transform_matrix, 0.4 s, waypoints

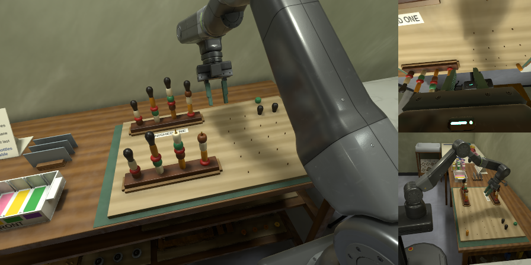R 615 42 168, -50 6 -86, -11 -99 -1, 40. Base. Camera 16 243 533, 77 -16 -61, -27 -96 -9
matrix: 0.860 -0.106 -0.500 0.615 -0.089 -0.994 0.058 0.042 -0.503 -0.005 -0.864 0.168; gripper: 0.040
base: 0.000 0.000 0.000

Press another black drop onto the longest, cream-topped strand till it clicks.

matrix: 0.860 -0.098 -0.501 0.666 -0.082 -0.995 0.053 -0.098 -0.504 -0.005 -0.864 0.130
